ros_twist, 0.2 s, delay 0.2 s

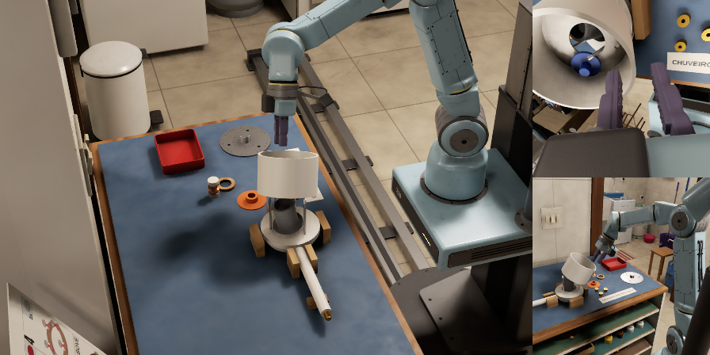R 526 102 1072, 17 45 -87, 3 -89 -46, 26. Camera 911 1550 2172, -18 -76 -62, -97 26 -3

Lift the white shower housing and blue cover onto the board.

twist: {linear: {x: 0.014, y: 0.023, z: -0.076}, angular: {x: 0.00, y: 0.00, z: 0.00}}
gripper: {position: 0.026}
